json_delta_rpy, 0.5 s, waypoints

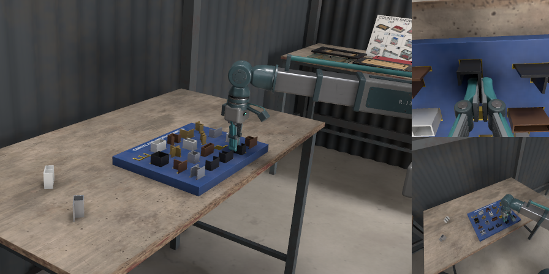R 648 253 901, 0 0 -100, 1 100 0, 2. Base. Camera -9 1518 1465, 48 -80 -36, -84 -54 6

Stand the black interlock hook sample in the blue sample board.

{"arm": {"position": {"x": 0.0, "y": 0.0, "z": -2.5}, "rotation": {"roll": 0.0, "pitch": 0.0, "yaw": -0.5}, "grip": 0.17}}
